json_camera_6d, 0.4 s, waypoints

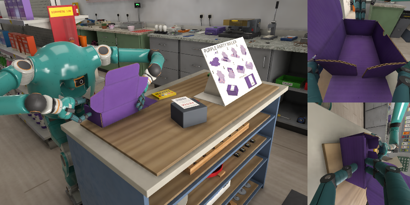R -280 40 1022, 61 16 77, 29 -96 -4, 17, tips 0 -12 143, 12 23 147, -12 23 147. L -135 2 1162, -59 74 -32, -69 -26 67, 126, tips 0 90 136, 12 -89 137, -12 -89 137. Base. Camera 513, -5 -91 -41
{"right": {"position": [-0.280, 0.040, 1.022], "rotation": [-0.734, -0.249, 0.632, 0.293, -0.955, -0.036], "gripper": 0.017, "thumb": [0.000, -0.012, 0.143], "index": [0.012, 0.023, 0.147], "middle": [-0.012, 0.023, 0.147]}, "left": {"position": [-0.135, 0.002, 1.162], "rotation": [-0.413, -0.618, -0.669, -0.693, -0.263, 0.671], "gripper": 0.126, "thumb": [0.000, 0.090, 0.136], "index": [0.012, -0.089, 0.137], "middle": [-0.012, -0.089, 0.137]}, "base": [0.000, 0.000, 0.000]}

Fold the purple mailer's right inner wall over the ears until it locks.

{"right": {"position": [-0.282, 0.040, 1.024], "rotation": [-0.731, -0.259, 0.632, 0.334, -0.943, -0.001], "gripper": 0.017, "thumb": [0.000, -0.019, 0.145], "index": [0.012, 0.016, 0.146], "middle": [-0.012, 0.016, 0.146]}, "left": {"position": [-0.134, 0.003, 1.161], "rotation": [-0.413, -0.617, -0.670, -0.693, -0.264, 0.671], "gripper": 0.126, "thumb": [0.000, 0.090, 0.135], "index": [0.012, -0.089, 0.137], "middle": [-0.012, -0.089, 0.137]}, "base": [0.000, 0.000, 0.000]}
